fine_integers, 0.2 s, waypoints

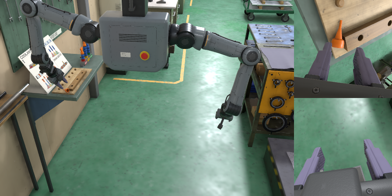R 145 -517 736, 67 -6 -74, -15 -99 -5, 70. L 180 536 882, 47 -16 -87, 78 -38 49, 39. Base. Camera -1335 -253 1791, 84 13 -53, 14 -99 -1
14472,-51678,73561,29199,-2466,11280,7015,18004,53641,88187,22771,14530,4456,3858,0,0,0

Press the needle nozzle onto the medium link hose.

14460,-51672,73559,29199,-2466,11280,7015,17955,53712,88167,22833,14566,4404,3858,0,-2,-1
